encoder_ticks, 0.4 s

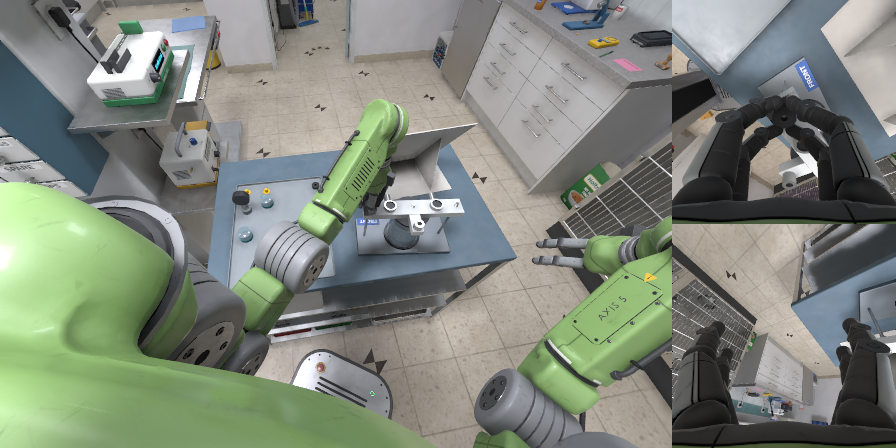R joints 20 -25 84 77 124 143 13, 493 -351 280, 41 -15 -90, 3 99 -15, 126, tips 18 -74 147, 18 74 147, -18 74 147, -18 -74 147. L joints -10 -3 89 26 123 145 -56, 532 112 197, -1 0 -100, 99 -15 -1, 2, tips 19 9 146, 18 -9 146, -18 -8 146, -18 10 146. Torso joints 782. Base. Head 23 57. Camera 98 26 765, 50 21 -84, 39 -92 0
2281,1764,3008,2925,3455,3678,2197,126,18,-74,147,18,74,147,-18,74,147,-18,-74,147,1929,2013,3056,2340,3443,3698,1413,2,19,9,146,18,-9,146,-18,-8,146,-18,10,146,782,0,0,2048,2312,2699

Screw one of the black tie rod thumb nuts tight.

2281,1765,3009,2924,3454,3679,2197,126,18,-74,147,18,74,147,-18,74,147,-18,-74,147,1930,2008,3064,2337,3450,3688,827,0,19,6,145,18,-5,144,-18,-4,145,-18,5,145,781,0,0,2048,2312,2699
